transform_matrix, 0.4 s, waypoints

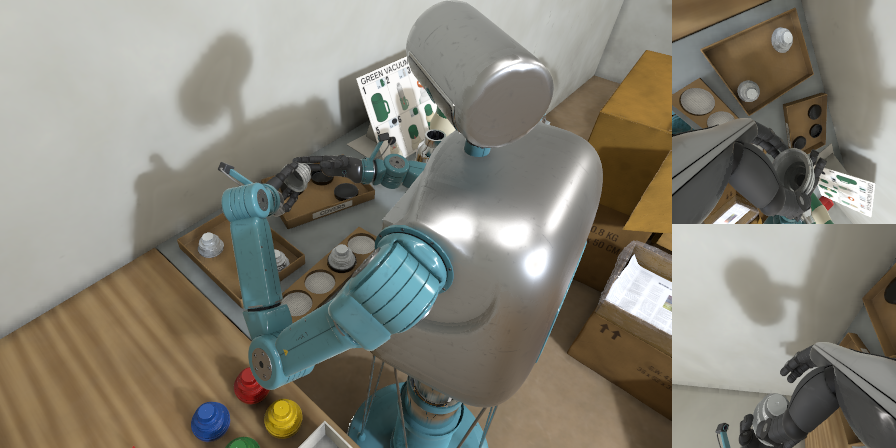R 433 -91 1134, 17 87 47, 94 0 -34, 69, tips 15 5 124, 21 89 126, 4 88 125. L 432 -21 1136, 10 -99 2, -18 0 98, 61, tips 16 -8 124, 21 -84 125, 4 -84 125. Base. Camera -115 601 1796, 41 -59 -70, -83 -56 -1
right matrix: 0.291 0.941 0.170 0.433 -0.499 -0.002 0.867 -0.091 0.816 -0.337 0.469 1.134; gripper: 0.069; thumb: 0.015 0.005 0.124; index: 0.021 0.089 0.126; middle: 0.004 0.088 0.125
left matrix: 0.979 -0.176 0.100 0.432 0.101 -0.002 -0.995 -0.021 0.176 0.984 0.016 1.136; gripper: 0.061; thumb: 0.016 -0.008 0.124; index: 0.021 -0.084 0.125; middle: 0.004 -0.084 0.125
base: 0.000 0.000 0.000

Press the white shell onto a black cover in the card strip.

right matrix: 0.285 0.942 0.176 0.433 -0.511 -0.006 0.860 -0.052 0.811 -0.334 0.480 1.135; index: 0.021 0.089 0.125
left matrix: 0.979 -0.176 0.100 0.433 0.101 -0.002 -0.995 -0.022 0.176 0.984 0.016 1.136; gripper: 0.046; thumb: 0.016 -0.024 0.123; index: 0.020 -0.073 0.125; middle: 0.004 -0.080 0.124
